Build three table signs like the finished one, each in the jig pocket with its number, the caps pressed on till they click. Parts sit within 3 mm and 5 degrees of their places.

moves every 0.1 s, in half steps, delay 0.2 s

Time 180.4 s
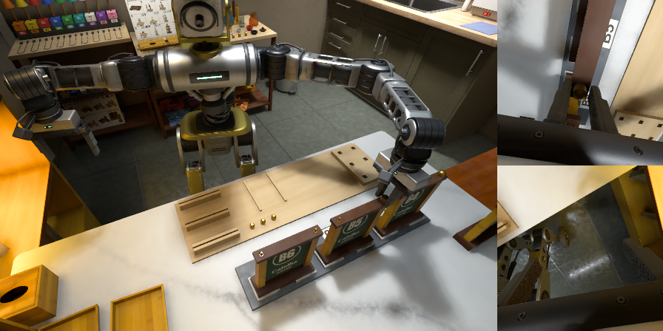C545 R376618386500600500401500484110e338588442 L587632356500600500460500591024e590583428

L500478500
L500494500500500500476
hold
L500508500
L502522501
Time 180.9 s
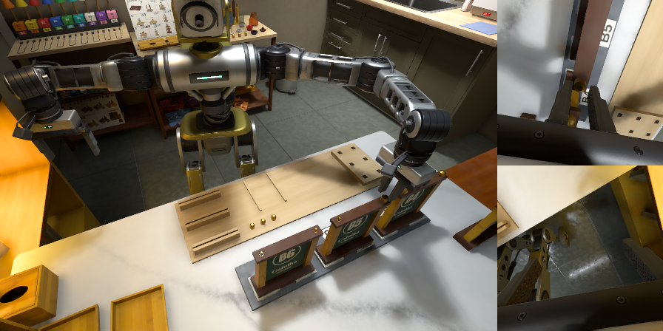C545 R376618386500600500401500484110e338588442 L587627356500600500460500591006e589582428

L502530501
L503534503
L504536501
hold
hold
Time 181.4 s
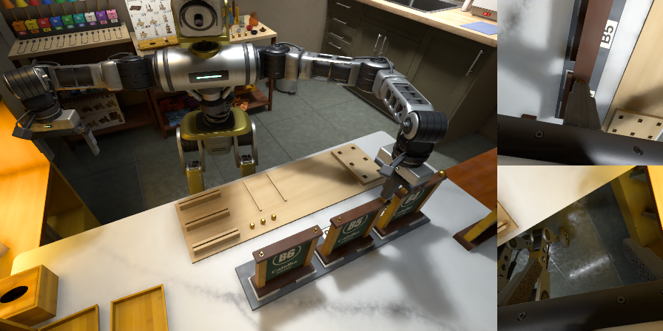C545 R376618386500600500401500484110e338588442 L586629356500600499460501591000e590582429

L503516503
L499498502
L486494504
L465494510500500500510
L438500518498500499508
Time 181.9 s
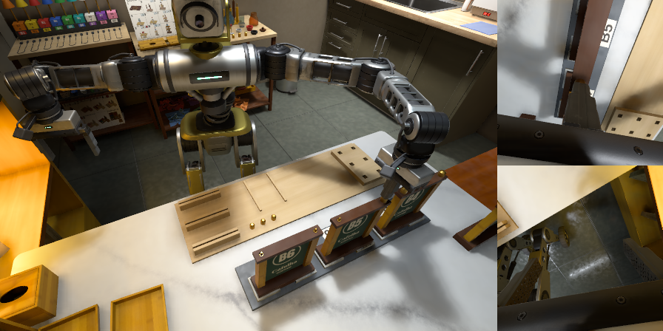C545 R376618386500600500401500484110e338588442 L586628356500600500460500591000e589582428

L414508525500500500511
L403518529
L400532529500500500515
L404550527
L411564525502500501505e493514484
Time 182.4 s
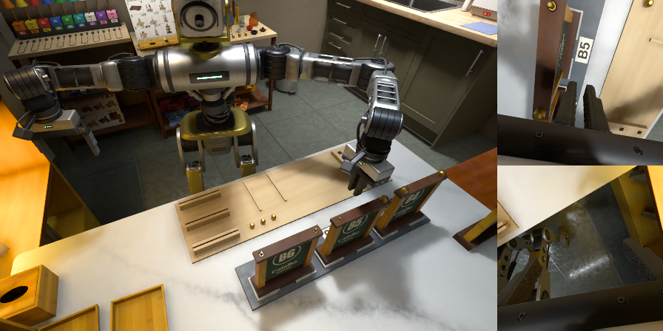C545 R376618386500600500401500484110e338588442 L565631363501600500460500591015e590583430

L421574523
L427580522499500502505
L427582522
L425580521502500501504
L425580521
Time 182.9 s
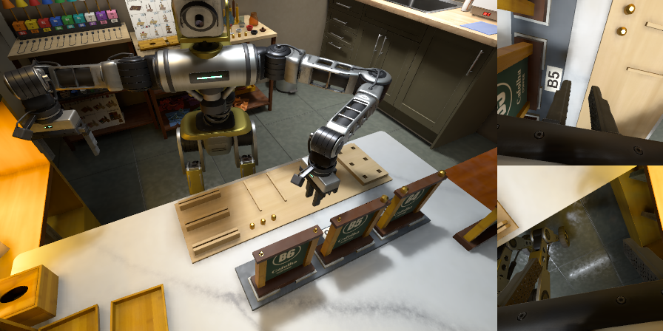C545 R376618386500600500401500484110e338588442 L542650369501600500459501591025e588589426

L428578521499500502504
L435570519
L445560516
L461544512
L478526508
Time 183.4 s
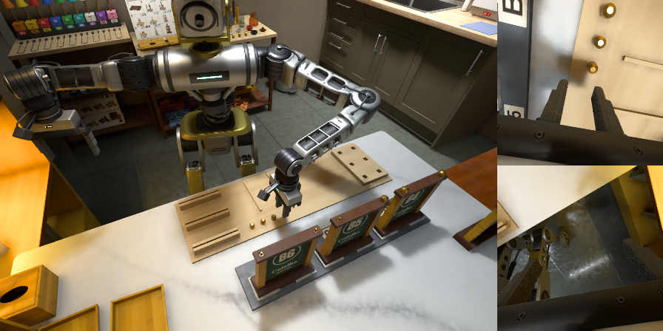C545 R376618386500600500401500484110e338588442 L523671374500600500459500591033e581599417

L490512502e494500492
hold
hold
hold
L500512500
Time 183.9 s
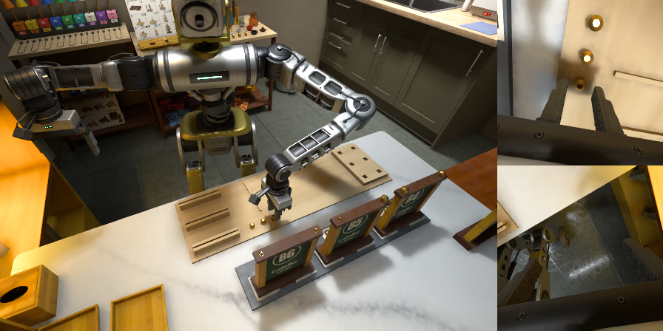C545 R376618386500600500401500484110e338588442 L519676376500600500459500591033e578602413

L500526500
L500530500
L498526499
L500516500501500498500
hold
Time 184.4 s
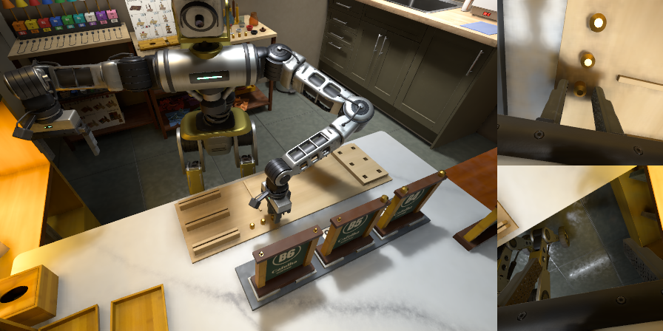C545 R376618386500600500401500484110e338588442 L519681376500600500459500591033e577605413

hold
L500500500500500500467
hold
hold
hold
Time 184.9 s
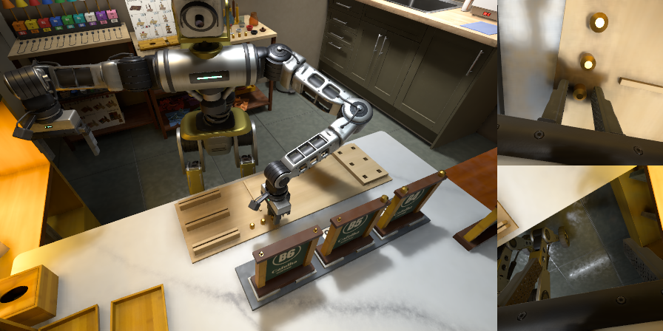C545 R376618386500600500401500484110e338588442 L519683376501600500459500591017e576606413

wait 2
L500488500
L501476498
L508466491
L517458483
L529440472
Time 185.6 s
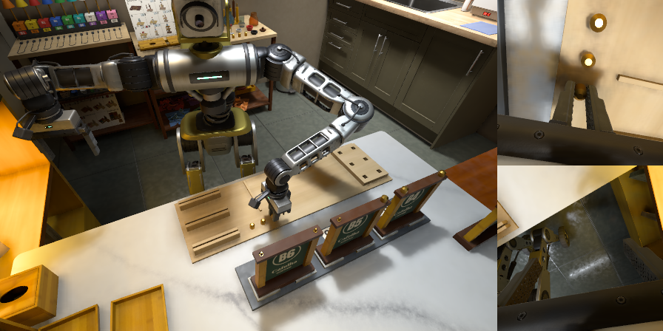C545 R376618386500600500401500484110e338588442 L519679375501600500459500591016e577604413

L538422464
L542414459
L543412458
L544412456
L544412456
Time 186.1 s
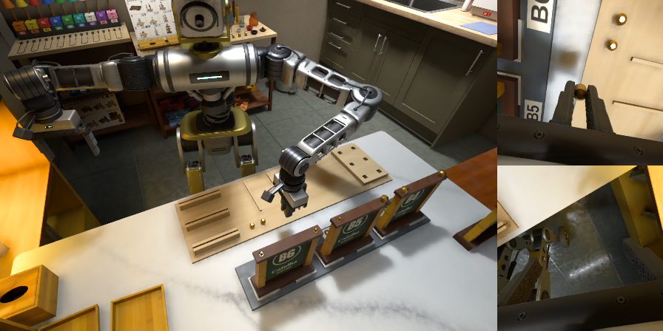C545 R376618386500600500401500484110e338588442 L528660366500600500459500591016e580596415

L544414456
L544414456
L550420453
L553428448e489462488
L551446449
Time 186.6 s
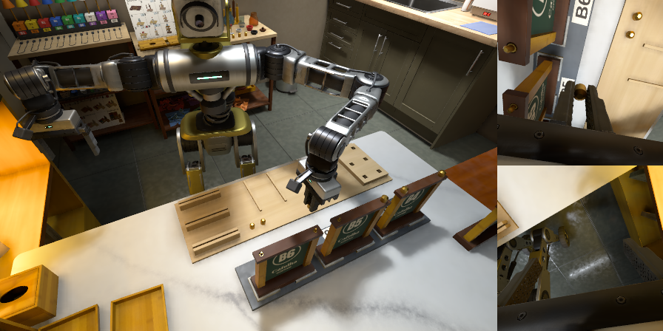C545 R376618386500600500401500484110e338588442 L541635354500600500459500591016e581586414

L548466452
L538484464
L524494478
L510498491
hold
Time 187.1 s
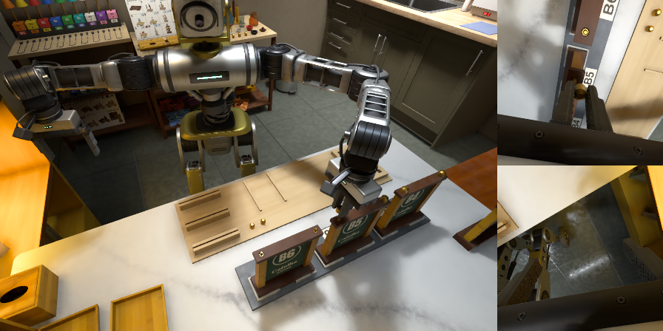C545 R376618386500600500401500484110e338588442 L553625343500600501459499591016e577579410

hold
L501514498
L501526498
L501528498
L500524500
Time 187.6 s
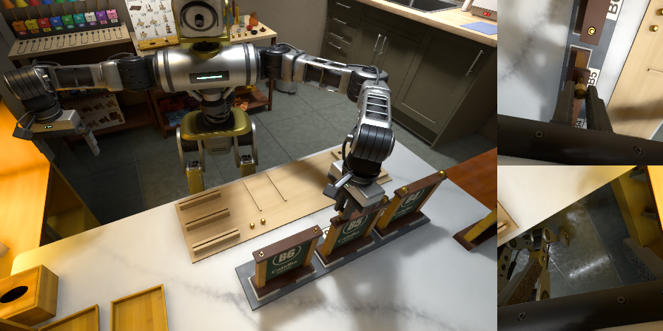C545 R376618386500600500401500484110e338588442 L554627342500600501459500591016e577580409

L500520500
L500518500
L500512500
L500506500
L500506500
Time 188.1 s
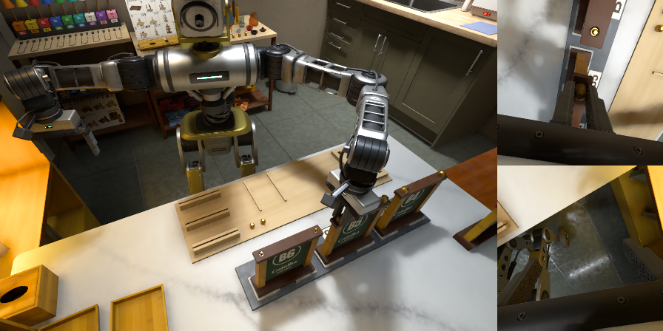C545 R376618386500600500401500484110e338588442 L554632342500600500459500591016e577582410

hold
hold
L500500500
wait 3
L500500500500500500510
L500500500500500500508
hold
hold
L500494500
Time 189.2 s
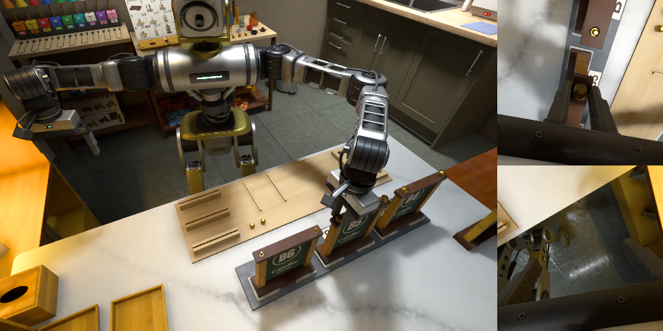C545 R376618386500600500401500484110e338588442 L554632341500600501459500591024e577583410

L500476500
L500468500
L500478500
L500494500500500500476
hold
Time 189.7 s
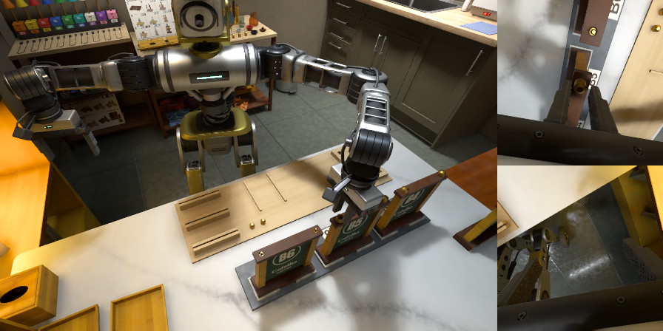C545 R376618386500600500401500484110e338588442 L554628342500600500459500591024e577581409

L502508501
L502522501
L502530501
L502534501
L504536501
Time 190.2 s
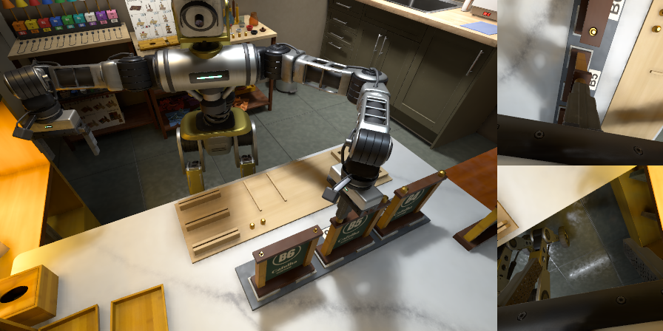C545 R376618386500600500401500484110e338588442 L554628342500600499459501591000e577581410

L504536501
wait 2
L503516503
L500498503
L489494507
L476494516498500499510
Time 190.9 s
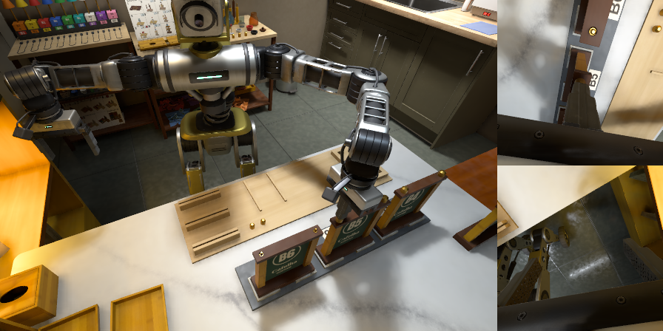C545 R376618386500600500401500484110e338588442 L554629342500600500459500591000e577581410

L456498531498500499508
L437504541
L425516549
L424530551502500501509
L431548549
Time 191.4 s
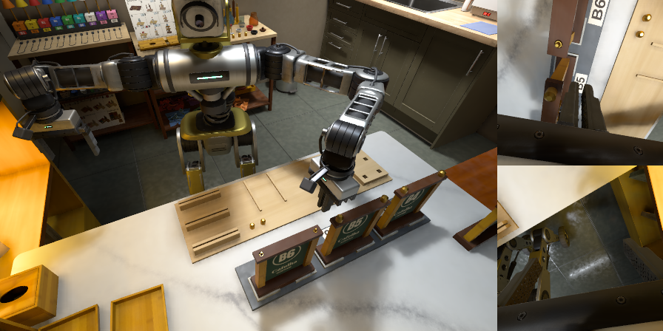C545 R376618386500600500401500484110e338588442 L542629349501600500459501591006e578581411

L437562544502500501512
L445574538
L453582531499500502505
L457586529e489530491
L457586529500500500505e486530488
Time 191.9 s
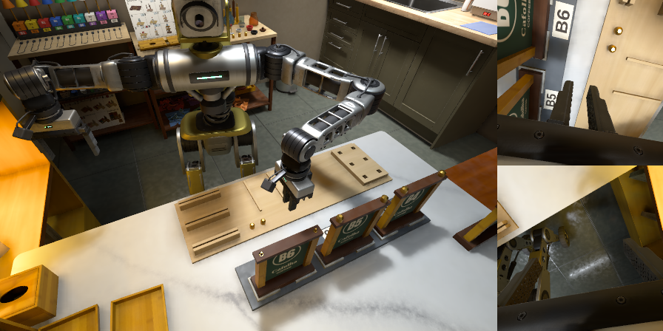C545 R376618386500600500401500484110e338588442 L525645361501600500459500591025e578588410

L459584528e483538489
L459582528500500503503
L464572525
L471558520500500500500
L480540512
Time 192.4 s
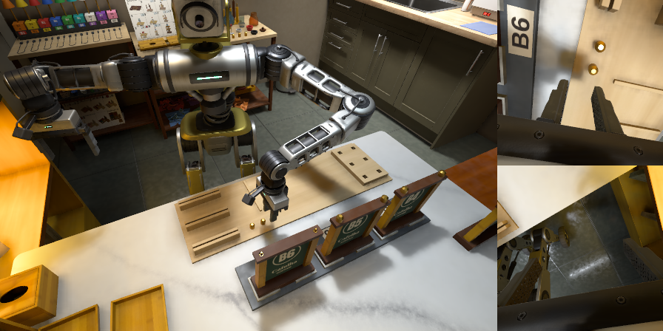C545 R376618386500600500401500484110e338588441 L513668369500600500459500591033e574598408

L488526508
hold
L499502502
hold
hold
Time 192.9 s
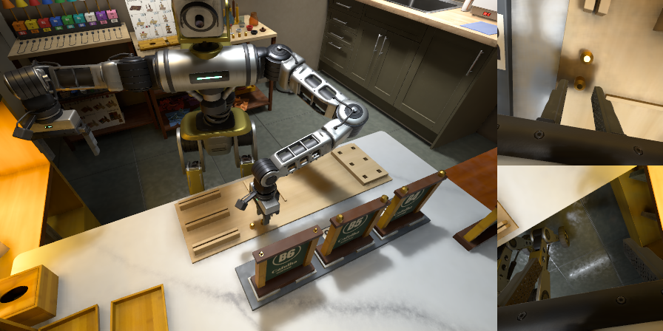C545 R376618386500600500401500484110e338588441 L509676372500600500459500591033e570604406

L501514498
L503528500
L502530501
L500526503
L500516500
hold
